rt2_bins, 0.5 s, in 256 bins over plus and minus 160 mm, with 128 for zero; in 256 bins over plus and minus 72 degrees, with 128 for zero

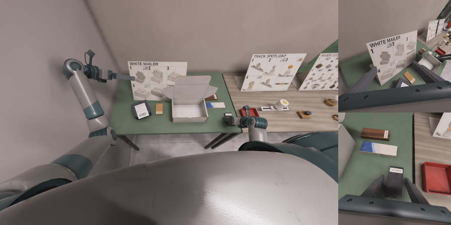R 403 -530 17, 51 -9 -85, -17 -99 0, 76. L 692 156 278, 37 -68 -63, -66 -67 33, 128. Base. Camera 118 -13 785, 48 -9 -87, -18 -98 0

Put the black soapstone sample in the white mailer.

0 128 127 128 128 128 128 167 128 128 128 128 128 128 0 128 128 128
